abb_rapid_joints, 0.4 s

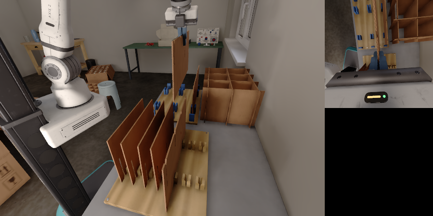R joints 60 14 97 22 66 -88, 376 -404 410, 33 11 -94, 32 -95 0, 3. Torso joints 524. Base. Camera -224 -718 502, 69 51 -52, 56 -82 -6
MoveAbsJ [60.4,14.2,97.4,21.8,66.0,-87.7], vmax, fine, tool0;
g_MoveTo 2.7;
Set_torso [523.6];
Set_base [0.0,0.0,0.0];

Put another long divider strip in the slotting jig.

MoveAbsJ [49.1,12.7,99.4,21.6,61.7,-77.1], vmax, fine, tool0;
g_MoveTo 0.0;
Set_base [-0.1,0.0,0.0];
